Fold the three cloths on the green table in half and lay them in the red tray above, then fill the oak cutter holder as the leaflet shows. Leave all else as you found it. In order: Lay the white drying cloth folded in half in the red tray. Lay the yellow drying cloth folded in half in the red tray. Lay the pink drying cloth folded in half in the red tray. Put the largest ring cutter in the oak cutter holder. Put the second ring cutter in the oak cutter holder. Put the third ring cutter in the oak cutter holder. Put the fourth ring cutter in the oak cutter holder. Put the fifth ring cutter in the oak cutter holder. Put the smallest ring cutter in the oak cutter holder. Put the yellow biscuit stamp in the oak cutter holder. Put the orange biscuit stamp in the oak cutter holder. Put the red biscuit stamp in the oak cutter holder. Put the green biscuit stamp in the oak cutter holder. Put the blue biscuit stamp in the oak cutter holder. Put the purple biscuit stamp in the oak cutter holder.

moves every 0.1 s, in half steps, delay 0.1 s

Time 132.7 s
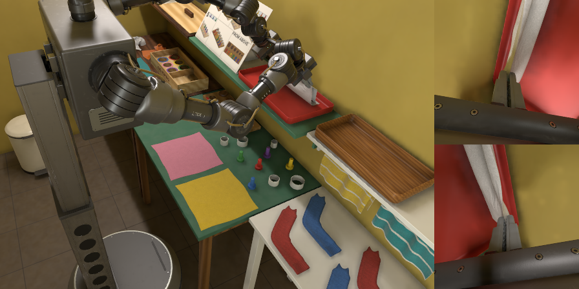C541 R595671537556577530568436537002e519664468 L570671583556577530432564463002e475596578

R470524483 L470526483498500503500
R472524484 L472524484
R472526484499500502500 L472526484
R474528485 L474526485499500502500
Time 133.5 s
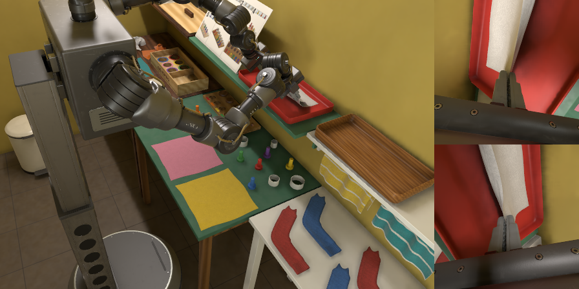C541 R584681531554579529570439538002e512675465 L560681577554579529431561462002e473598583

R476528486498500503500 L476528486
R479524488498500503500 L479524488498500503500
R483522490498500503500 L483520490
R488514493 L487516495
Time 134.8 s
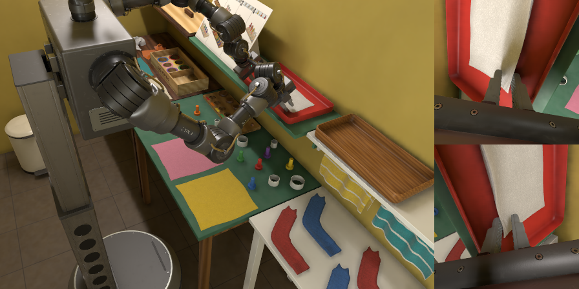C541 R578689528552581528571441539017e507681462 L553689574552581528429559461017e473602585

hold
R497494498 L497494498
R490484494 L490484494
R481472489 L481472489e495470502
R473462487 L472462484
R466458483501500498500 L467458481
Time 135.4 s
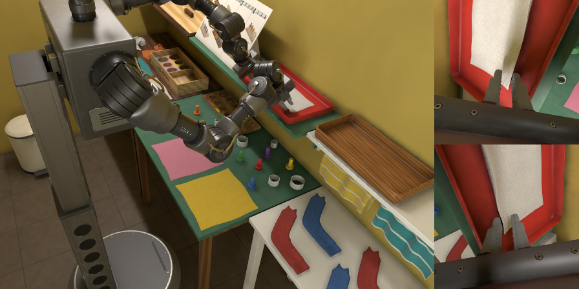C541 R576685527552581528571441539017e504682464 L551685572552581528429559461017e472597585

R463460479502500497500 L465458480502500497500
R462468478500500496506 L462466478503500495506
R458478477500502496500 L456480476
R453490474502502497516 L453492474502500497515
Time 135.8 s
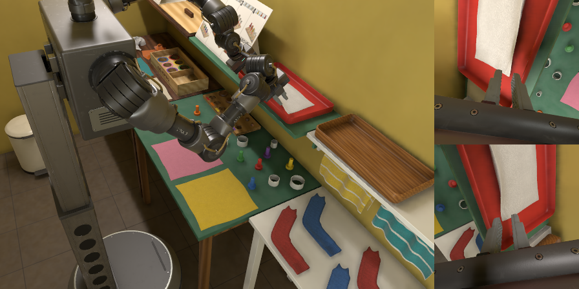C541 R569678523553579529570439538017e500684466 L544678569554579529430561462018e470592587

R451496473 L451496473
R451500473501500498511 L451498473503500499511e501484489
R455500475 L455500475e503484486
R462500478500500500506 L463502477500500500506
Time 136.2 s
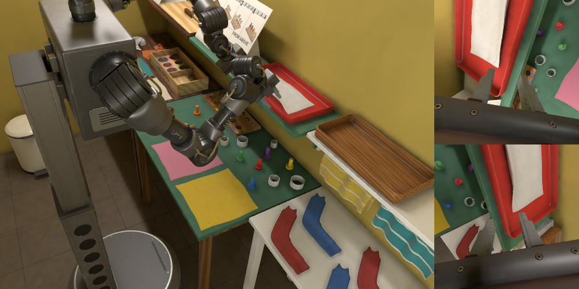C541 R558677517555578530568437537045e491691465 L533677563555578530432563463044e469588586

R473500483500500500500 L472500484
R483502490 L483500490
hold
hold
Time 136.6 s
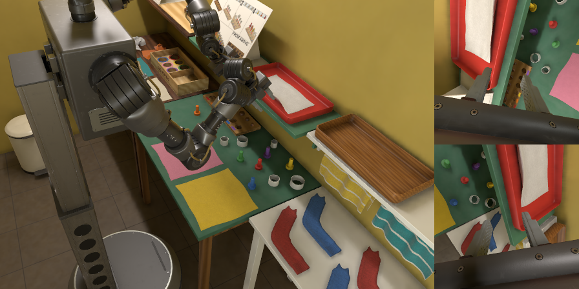C541 R553677514555578530568437537051e488692464 L528677560556578530432563463050e469588585

hold
hold
R488514489498500503500 L488516489498500503500
R476532477496500507500 L477534476496500507500
R465554464494500510500 L464554462494500510500
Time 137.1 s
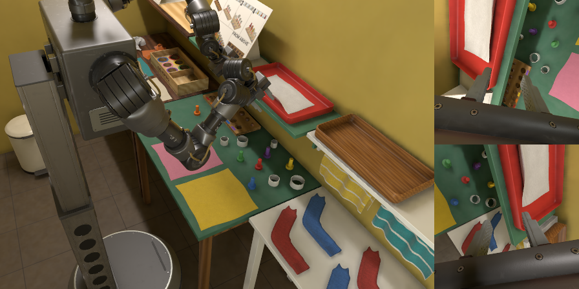C541 R552679513554579529569439537051e485694463 L527679559554579529431562462050e470590584

R459564454493500512500 L457564453495500513500
R458572449492500514500e446532458 L455572450494500515500
R458574449491500516500e453530449 L458574449491500516500
R461578451491500516500 L461578451491500516500
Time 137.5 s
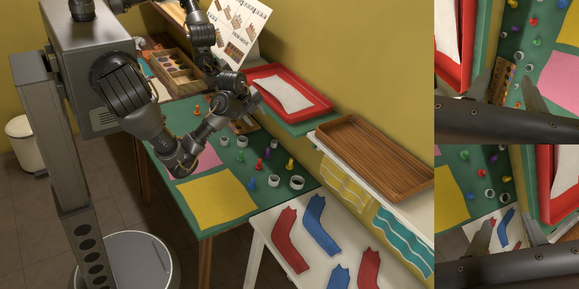C541 R545690506548584526574445540051e477699458 L520690551548584526426555461050e474596580

R463580452491500516500 L464580454491500516500e518556476
R466580454490500517500 L466582454490500517500e516560475
R466582454489500519500 L468582455490500517500e513560477
R472582452489500519500 L470582451490500517500
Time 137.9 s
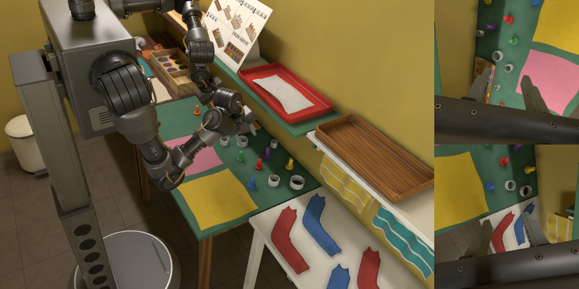C541 R536708495537591520580458543051e464704448 L511708540537591520420542457050e478611574

R475582451490500517500 L473580450490500517500
R476582450490500517500 L476582450488500518500
R477582451489500519500 L479582452488500518500
R480584454489500519500 L482584455489500519500
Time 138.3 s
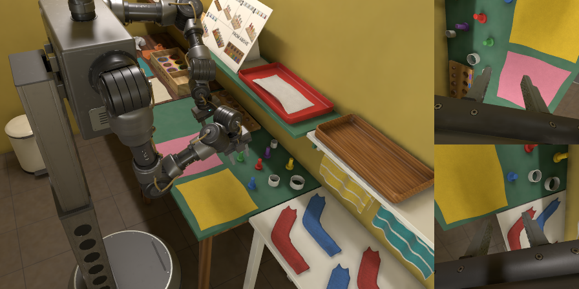C541 R531723486526595514584470545051e458706444 L506723532526595515416530455050e479621571

R483586461488500516500 L481584460490500517500
R484590463488500516500 L486588464490500517500e487582479
R488590468491500516500 L487590470491500516500
R489590475492500514500 L489592475492500514500
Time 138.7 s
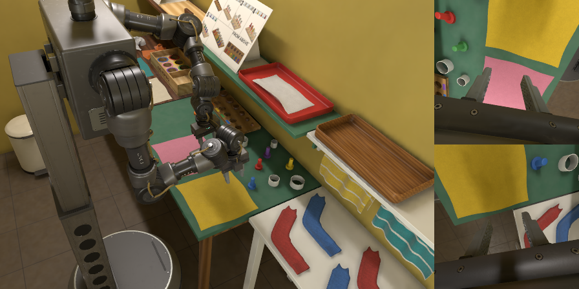C541 R527743477512599506587486547051e455707438 L502743523512599507413514453050e477641564

R488590480493500512500 L490592481491500511500e475582475
R491588483493500512500 L493588484492500509500e473580474
R493580487494500510500 L492580489494500510500e471574470
R498562492496500507500 L496562491496500507500e477556471
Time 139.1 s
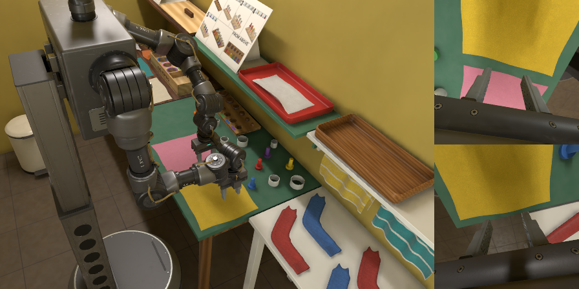C541 R525759473504600502588496548051e457707434 L501759519504600502412505452050e473653560

R497544496497500505500 L496546495497500505500e482538479
R498522499 L498524499
hold
hold
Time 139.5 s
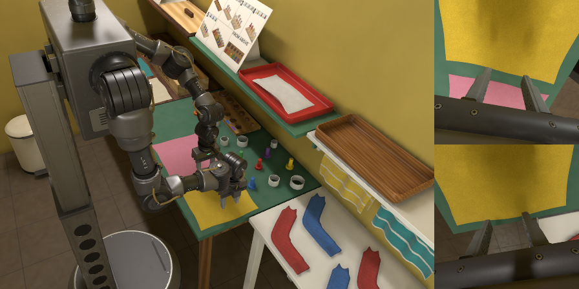C541 R525769472500600500588501548051e460707432 L500769518500600500412500453050e469662555

hold
R500500500
hold
Le488516505
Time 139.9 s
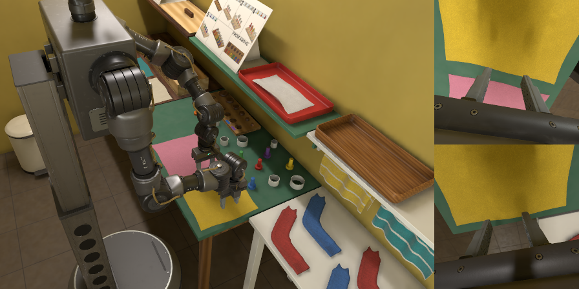C541 R525769472500600500588500548051e460707432 L500769518500600500412500452050e469662555

Le476532510
L497500501e469542510
Le469542506
L500500500e469540503
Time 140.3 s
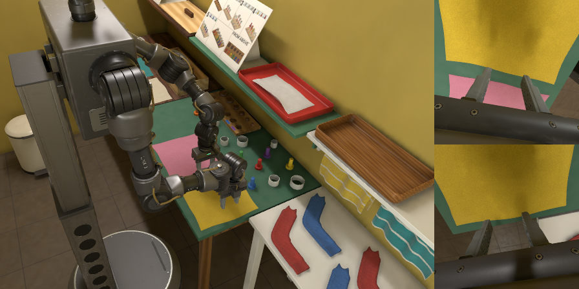C541 R525769472500600500588500548051e460707432 L500769518500600500412500453050e466667556

Le469538501
Le469538499
Le468538496
Le465538492
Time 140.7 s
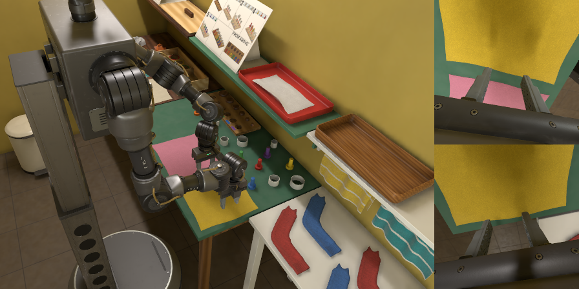C541 R525769472500600500588500548051e460707432 L500769518500600500412500452050e458676556

Le465536489
Le466536488
Le464536487
Le463534484
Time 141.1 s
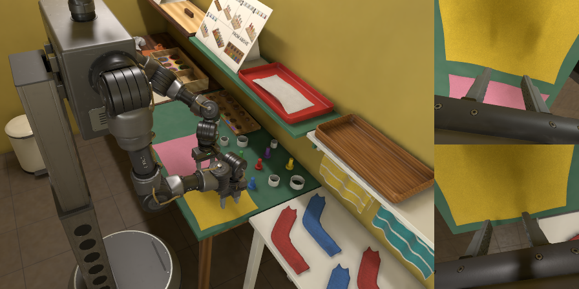C541 R525769472500600500588500548051e460707432 L500769518500600500412500453050e451684554

Le462532481
R500508500 L500508500e469526482
R500522500 L500522500
R501536498 L502536501
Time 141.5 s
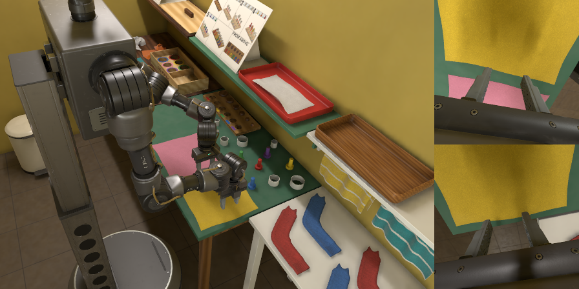C541 R525770472500600500588500548051e460707432 L500770518500600500412500452050e446688551

R501544498 L503546499
R501546498 L503546499
R501542498 L501540498
R501534498 L501534498
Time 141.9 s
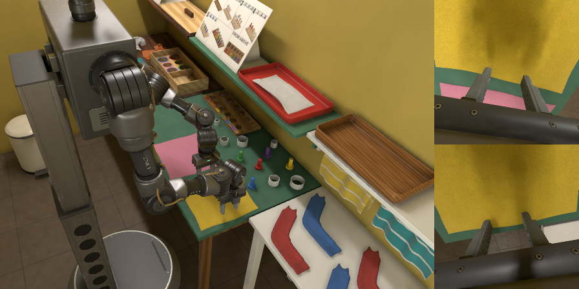C541 R525779472500600500588501548051e463707430 L500779518500600500412500453050e446688549

R500526500 L501526498
R500518500 L502520501
R500514500 L502514501
R500510500 L500510500
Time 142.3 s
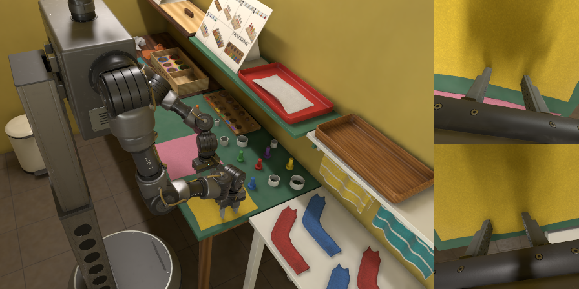C541 R525784472500600500588500548051e465707429 L501784518500600500412500453050e448687546

R500506500 L500506500
R498504499 L500504500
hold
hold
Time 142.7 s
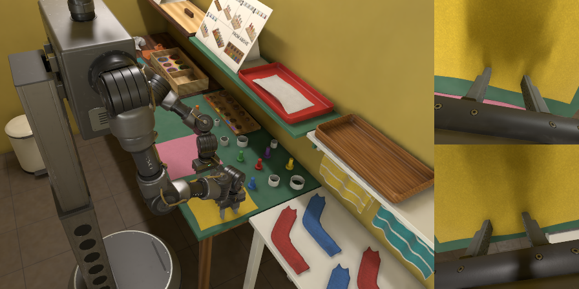C541 R525785472500600500588500548051e466706429 L501785518500600500412500453050e448687545

R500504500500500500490 L500504500500500500490
R500504500500500500490 L500504500500500500490
R498504499500500500490 L500504500500500500490
hold
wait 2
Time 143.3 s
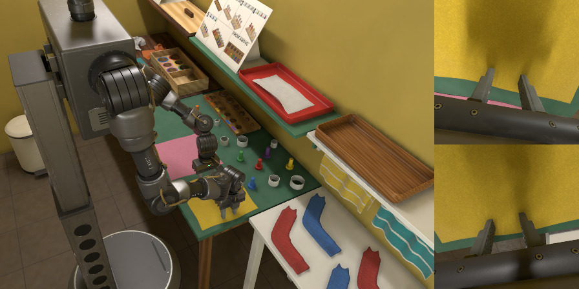C541 R525785471500600500588500548041e466706429 L501785518500600501412500453041e448687545

R500504500500500500492 L500504500500500500492
hold
R500504500500500500492
hold
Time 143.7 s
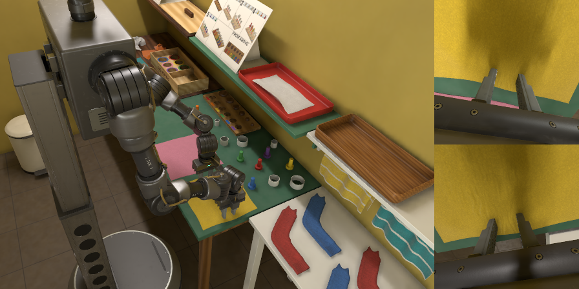C541 R525785471500600499588500548033e466706429 L501785518500600501412500453033e448687545

R502504501502500501490 L499504502498500499490
R502504501502500501490 L499504502498500499490
hold
hold
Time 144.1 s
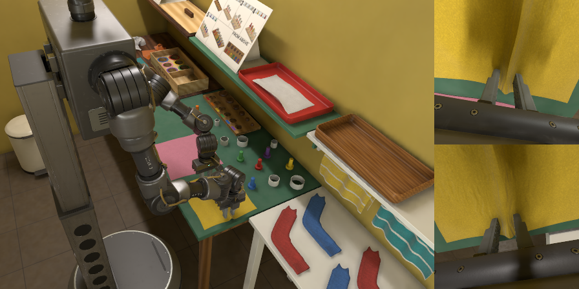C541 R525785471500600500588500548024e466706429 L501785518501600500412500453024e448687546

R500504500500500500493 L499504502500498500493
hold
hold
hold
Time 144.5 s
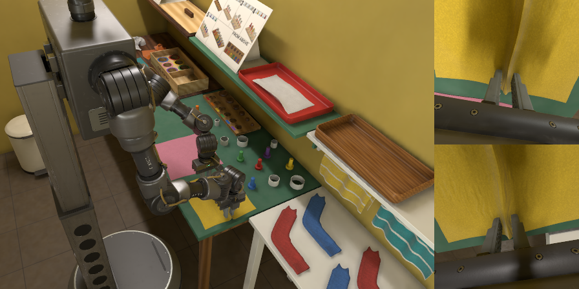C541 R525785471500600500588500548017e466706429 L501785518501600500412501452017e448687546

R500504500500500500491 L499504502501500503491
R500504500500500500491 L499504502501500503491
R500504500500500500495 L499504502500500500495
hold
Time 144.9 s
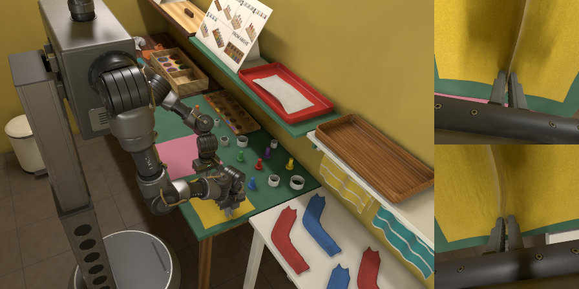C541 R525785472500600500588500548007e466706429 L501785518500600500412500452002e448687545

hold
hold
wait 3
L500504500e517486498
Le529476498
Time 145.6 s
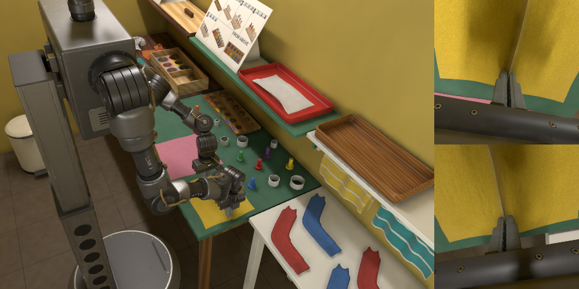C541 R525785472500600500588500548003e466706429 L501785518500600500412500452002e448687546

Le532474495
Le527476492
Le525476489
Le523478488
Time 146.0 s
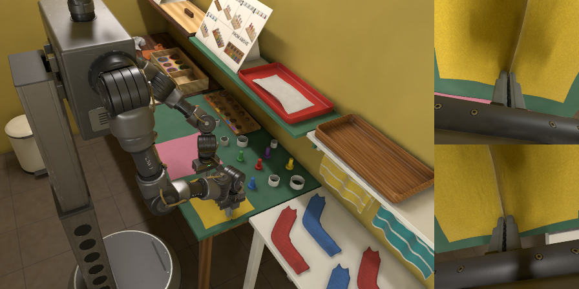C541 R525785472500600500588500548003e466707429 L501785518500600500412501452002e454682545

Le520480488
Le518482487
Le517482486
R498492499 L498492499
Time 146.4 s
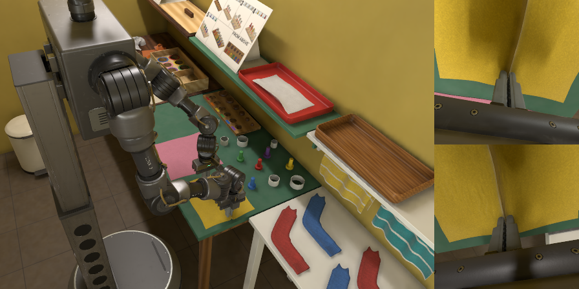C541 R525785472500600500588500548003e466707429 L501785518500600500412500452002e458678543

R498474499 L498474499
R502448501 L497450501
R501430503 L497430501e514474561
R499420502 L498420503
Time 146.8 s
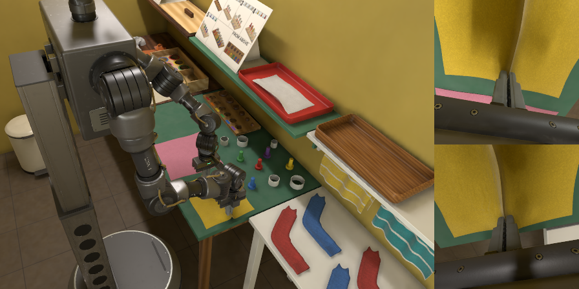C541 R525780471500600500588500548003e463707429 L501780517500600500412500452002e460676549

R499420502500500500500 L498418503
R501420503501500498500 L500420504501500498500
R502420505503500495500 L502420505503500495500
R502420508502500492500 L502420508506500494500e519460536
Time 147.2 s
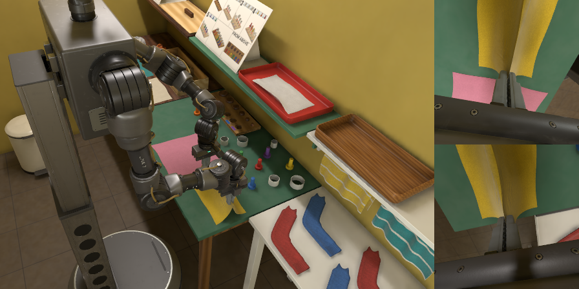C541 R525764472501600501588499548003e458707434 L501763518501600500412501452002e462670560

R503420511502500492500 L502420513506500494500e528446532
R503422520505500491500 L504424518507500492500e531434535
R508424527507500488500 L506426526506500490500e530428537
R510428535508500486500 L508428534508500486500e529420539
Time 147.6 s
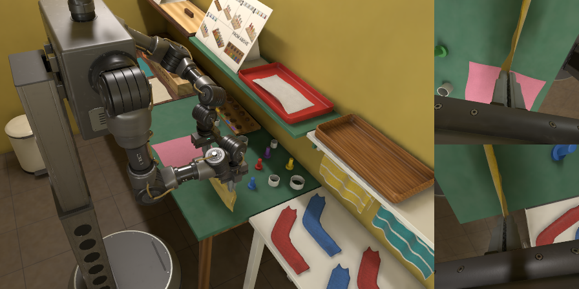C541 R526747474507600503588493548003e455707439 L501747520507600504412508452002e467660567

R512428541509500484500 L510428540509500484500e527416534
R513428542510500483500 L512428541509500484500e526410528
R512428541510500483500 L512428539509500484500e524404523
R512430539510500483500 L512428539511500485500e524400511
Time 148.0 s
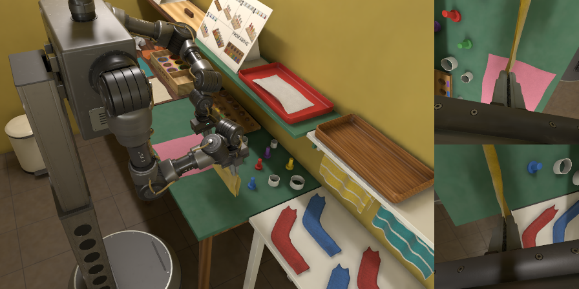C541 R529731483519598510586479547002e457706444 L504731529520598510414522453002e474638576

R512428539510500483500 L512426539512500484500e521396507
R513426537510500483500 L512426536510500483500e516396500
R512426539512500482500 L511426538511500481500e512402500
R512426539513500480500e526494510 L512426539511500481500e505414498
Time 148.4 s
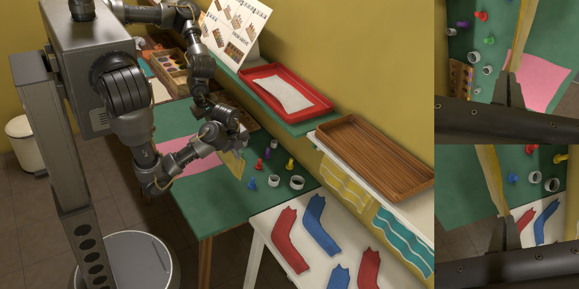C541 R531718490529594515583467545002e460705446 L506718536530594516417534455002e477623577

R513426537512500479500 L513426537512500482500e503414490
R517424535511500481500 L519424536512500482500e500414488
R520426534510500483500 L521426532511500481500e496430495
R524426532510498483500 L525426530510500483500e493428492
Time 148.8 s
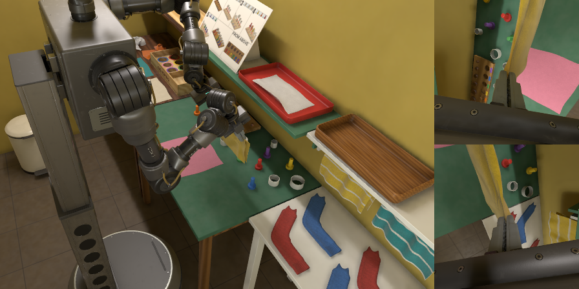C541 R534702497542588522577452542002e466704449 L509702543542588523423548458002e477605576

R529424530510500483500 L527424529510500483500e492418482
R529426526510500483500 L529426526510500483500e489426482
R530424524510500483500 L530424524509500484500e486438492
R528424523509500484500 L530424524509500484500
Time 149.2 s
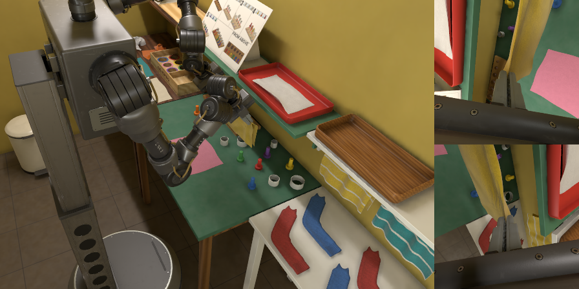C541 R540685504554579529570439538002e476700456 L515685550554579529430561462002e474587573

R530424524509500484500 L530422524509500484500
R532426525508500486500 L530426524509500484500e480440491
R534424526508500486500 L534426526509500484500e478432483
R535426527508500486500 L535428527508500486500e474442493
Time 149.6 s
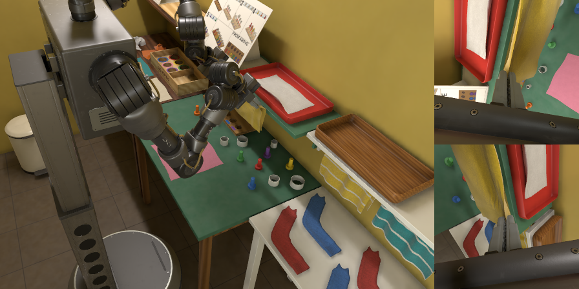C541 R546670509561572533563431534002e486694462 L521670555562571533437570466002e470575572

R539432529508500486500 L539430529507500488500e475458509
R546442533506500490500 L546440533505500491500e476478526
R552450538504500493500 L554450539504500493500e480496539
R559464542501500498500 L559466542501500498500
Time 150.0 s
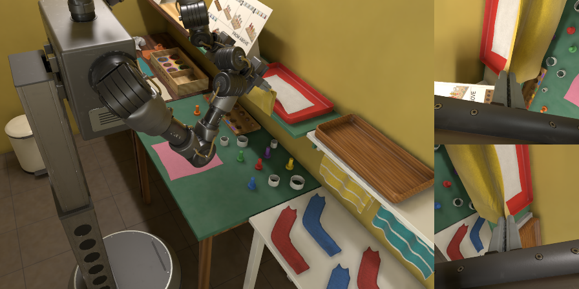C541 R554658514566566536558425531002e494688466 L529658559566565536442576469002e466569574

R563476542499500502500 L563476542499500502500
R567484540498500503500 L567484540498500503500
R569488536497500505500 L569488536497500505500
R570492535497500505500 L569490536497500505500
